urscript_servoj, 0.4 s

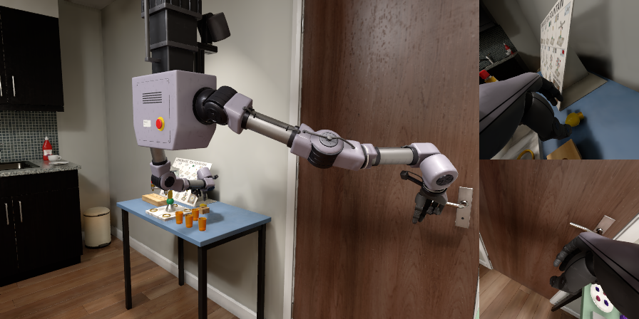R joints 37 58 37 80 -73 -45, 467 -707 236, 3 26 -96, 100 2 4, 19, tips 14 30 125, 22 64 125, 5 63 125, -11 40 66, -27 38 60. L joints 11 10 71 -38 -65 96, 517 472 79, 26 12 -96, -15 -97 -17, 48, tips 15 -15 125, 23 -79 126, 5 -78 125, -11 -40 66, -27 -38 60. Torso joints 618. Base. Camera -648 -946 557, 72 68 -13, 69 -73 1
servoj([0.6498, 1.0047, 0.6395, 1.4026, -1.2679, -0.7774]) # right
rq_move(205) # right
set_thumb([0.014, 0.030, 0.125]) # right
set_index([0.022, 0.064, 0.125]) # right
set_middle([0.005, 0.063, 0.125]) # right
set_ring([-0.011, 0.040, 0.066]) # right
set_little([-0.027, 0.038, 0.060]) # right
servoj([0.1858, 0.1765, 1.2366, -0.6559, -1.1296, 1.6797]) # left
rq_move(127) # left
set_thumb([0.015, -0.015, 0.125]) # left
set_index([0.023, -0.079, 0.126]) # left
set_middle([0.005, -0.078, 0.125]) # left
set_ring([-0.011, -0.040, 0.066]) # left
set_little([-0.027, -0.038, 0.060]) # left
set_torso([0.618])
set_base([0.000, 0.000, 0.0000])

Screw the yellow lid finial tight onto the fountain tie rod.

set_thumb([0.015, 0.030, 0.125]) # right
servoj([0.2683, 0.1707, 0.9885, -0.7241, -1.0108, 1.8072]) # left
set_index([0.024, -0.079, 0.126]) # left
set_middle([0.005, -0.079, 0.125]) # left
set_little([-0.027, -0.038, 0.059]) # left
set_base([0.000, 0.000, -0.0001])
